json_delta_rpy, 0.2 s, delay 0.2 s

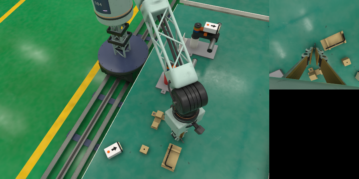R 772 770 24, 0 0 -100, 85 -53 0, 12. Camera 1100 797 922, -44 -30 -85, -43 90 -9

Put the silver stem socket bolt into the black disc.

{"arm": {"position": {"x": -2.3, "y": -1.0, "z": 5.4}, "grip": 0.00}}
